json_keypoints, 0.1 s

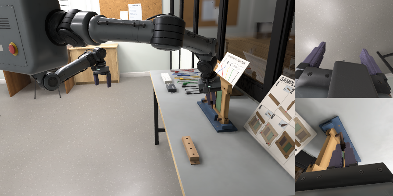R 444 -639 154, 34 -6 -94, -30 94 -17, 12. L 533 102 112, 0 0 -100, 0 -100 0, 94. Base. Camera -568 -884 578, 80 47 -37, 50 -87 -4
{"right": {"points": [403.2, -631.7, 266.2, 448.8, -653.8, 156.3, 439.4, -624.2, 151.0]}, "left": {"points": [533.0, 102.2, 232.4, 532.9, 45.2, 112.5, 533.0, 159.2, 112.4]}, "base": [0.0, 0.0, 0.000]}

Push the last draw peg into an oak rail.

{"right": {"points": [400.2, -632.3, 277.5, 451.4, -641.9, 168.9, 440.3, -625.5, 164.1]}, "left": {"points": [532.9, 102.3, 232.5, 532.9, 45.3, 112.5, 532.9, 159.3, 112.5]}, "base": [0.1, 0.0, 0.000]}
